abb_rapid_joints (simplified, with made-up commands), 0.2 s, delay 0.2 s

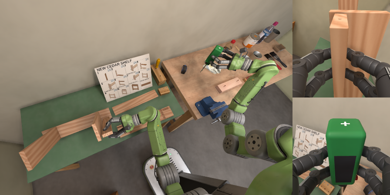R joints 46 6 61 84 104 -120 101, 555 -368 488, 86 38 -33, 41 -91 4, 34, tips 19 -21 144, 18 29 147, -18 28 147, -18 -22 143. L joints -15 -24 76 56 -39 -118 -128, 513 337 302, 22 95 -22, 87 -8 49, 9, tips 19 9 146, 18 -15 146, -18 -15 146, -18 10 145. Torso joints 759. Base. Camera 318 303 1035, 32 -31 -90, -51 -85 11
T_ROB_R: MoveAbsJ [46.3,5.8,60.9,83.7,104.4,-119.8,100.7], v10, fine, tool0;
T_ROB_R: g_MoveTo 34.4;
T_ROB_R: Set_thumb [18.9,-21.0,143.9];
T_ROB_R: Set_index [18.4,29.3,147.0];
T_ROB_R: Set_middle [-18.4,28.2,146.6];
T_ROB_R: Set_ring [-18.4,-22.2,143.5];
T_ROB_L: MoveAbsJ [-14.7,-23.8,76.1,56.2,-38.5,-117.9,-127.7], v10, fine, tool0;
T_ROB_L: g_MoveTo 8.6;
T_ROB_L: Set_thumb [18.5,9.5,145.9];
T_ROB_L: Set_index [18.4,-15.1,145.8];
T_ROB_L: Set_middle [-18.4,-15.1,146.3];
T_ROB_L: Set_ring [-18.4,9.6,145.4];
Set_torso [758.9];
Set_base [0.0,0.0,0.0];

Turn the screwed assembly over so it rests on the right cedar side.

T_ROB_R: MoveAbsJ [46.5,5.7,61.0,83.7,104.7,-119.9,100.8], v10, fine, tool0;
T_ROB_R: g_MoveTo 19.4;
T_ROB_R: Set_thumb [18.8,17.7,121.0];
T_ROB_R: Set_index [16.4,-28.7,110.0];
T_ROB_R: Set_middle [-20.4,-28.8,110.6];
T_ROB_R: Set_ring [-20.4,28.7,103.6];
T_ROB_L: MoveAbsJ [-13.4,-3.5,71.3,40.7,-37.0,-119.5,-137.8], v500, fine, tool0;
T_ROB_L: g_MoveTo 0.0;
T_ROB_L: Set_thumb [18.6,-25.7,121.7];
T_ROB_L: Set_index [18.4,32.7,108.4];
T_ROB_L: Set_middle [-18.4,34.2,107.9];
T_ROB_L: Set_ring [-18.4,-34.5,110.9];
Set_base [-0.1,-0.1,0.0];
